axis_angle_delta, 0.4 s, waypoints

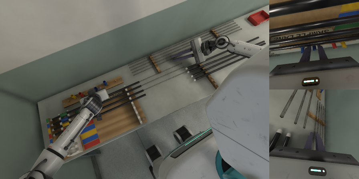R 548 -270 27, 48 65 -58, 81 -10 57, 14. L 608 238 32, 64 -7 -77, 11 99 0, 28. Base. Camera 201 147 775, 37 -13 -92, -50 -86 -8

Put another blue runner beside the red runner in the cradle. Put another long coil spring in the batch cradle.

right position: 0.0 0.0 0.0; gripper: 0.0
left position: 0.0 0.0 0.0; rotation: -1.00 -0.03 0.09 0.4; gripper: 1.2
